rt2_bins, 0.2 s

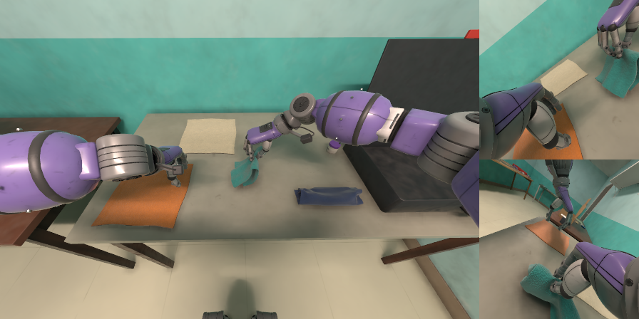R 539 -47 103, 0 15 -99, 0 99 15, 2, tips 18 33 125, 23 52 126, 2 50 127, -13 47 121. L 448 181 123, 1 0 -100, -100 0 -1, 50, tips 15 -15 124, 21 -79 125, 4 -79 125, -13 -80 122. Base. Head 0 49. Camera 162 0 519, 66 0 -75, 0 -100 0

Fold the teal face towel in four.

0 128 113 122 135 128 128 255 128 129 127 128 128 128 128 128 128 128 128 128 128 128 128 128 128 128 123 128 128 128 128 128 128 128 128 128 128 128 128 128 128 128 128 128
